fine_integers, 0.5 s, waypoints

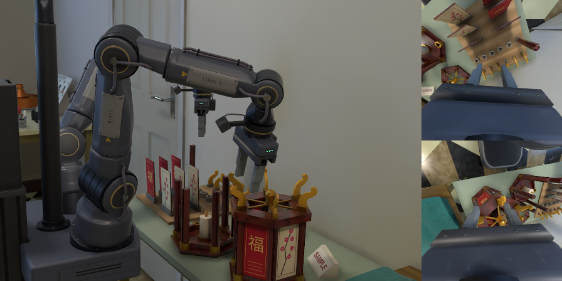R 322 -407 292, 1 29 -96, 1 96 29, 56. L 531 212 265, 0 0 -100, 53 85 0, 42. Base. Camera -312 -1381 642, 47 85 -22, 88 -48 2
32155,-40742,29223,178,30995,4655,5615,53131,21243,26471,8707,30169,-59,4218,0,0,0

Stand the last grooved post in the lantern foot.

32155,-40725,29198,177,31000,4650,5615,55921,33202,24202,8655,30185,-25,4218,-6,-8,-3
